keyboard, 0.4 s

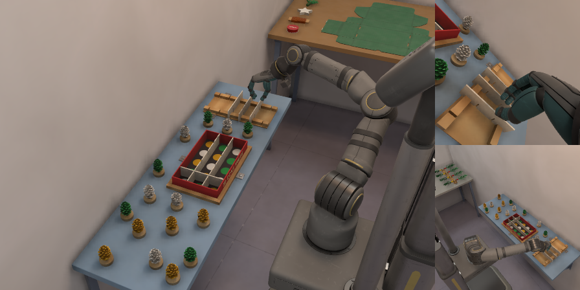R 138 887 1287, -6 100 2, -91 -7 40, 15, tips 12 26 104, 18 53 105, 4 53 106. Base. Camera 966, 0 65 76, 100 0 0

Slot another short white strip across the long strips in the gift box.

> f32 s1 x1
